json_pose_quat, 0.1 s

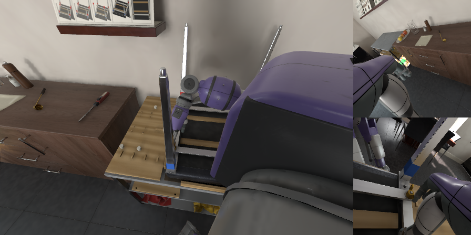R 345 -306 106, 0 0 -100, -11 99 0, 39, tips 15 10 124, 14 84 126, 6 43 74, -10 40 66. L 435 408 591, 0 0 -100, -100 0 0, 96, tips 15 12 123, 21 -106 124, 4 -106 125, -13 -107 122. Base. Head -50 45. Camera 150 -62 534, 45 -54 -71, -77 -64 0
{"right": {"position": [0.345, -0.306, 0.106], "rotation": [0.000, -0.058, 0.998, 0.002], "gripper": 0.039, "thumb": [0.015, 0.010, 0.124], "index": [0.014, 0.084, 0.126], "middle": [0.006, 0.043, 0.074], "ring": [-0.010, 0.040, 0.066]}, "left": {"position": [0.435, 0.408, 0.591], "rotation": [0.002, 0.707, -0.707, -0.001], "gripper": 0.096, "thumb": [0.015, 0.012, 0.123], "index": [0.021, -0.106, 0.124], "middle": [0.004, -0.106, 0.125], "ring": [-0.013, -0.107, 0.122]}, "base": [0.000, 0.000, 0.000], "head": [-0.872, 0.787]}

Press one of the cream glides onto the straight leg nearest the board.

{"right": {"position": [0.339, -0.309, 0.106], "rotation": [-0.001, -0.059, 0.998, 0.002], "gripper": 0.038, "thumb": [0.015, 0.011, 0.124], "index": [0.015, 0.083, 0.125], "ring": [-0.010, 0.040, 0.065]}, "left": {"position": [0.435, 0.407, 0.591]}}
